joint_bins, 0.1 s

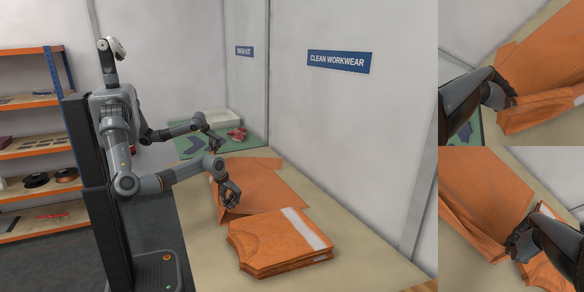R joints -1 46 -18 111 33 -71 25, 485 -322 96, -25 -2 -97, 97 6 -25, 0, tips 15 35 122, 23 44 123, 6 46 124, -13 47 121. L joints 7 17 -23 111 4 -85 32, 526 174 146, -14 -1 -99, -99 -5 14, 0, tips 15 -39 124, 24 -52 125, 6 -52 125, -13 -48 121. Torso joints 781. Base. Camera 270 -1311 791, 18 91 -38, 97 -21 -6

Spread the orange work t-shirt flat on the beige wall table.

128 128 128 129 128 127 128 0 128 128 128 128 128 128 128 128 128 128 128 128 128 128 128 128 128 128 128 0 128 128 128 128 128 128 128 128 128 128 128 128 128 128 128 128
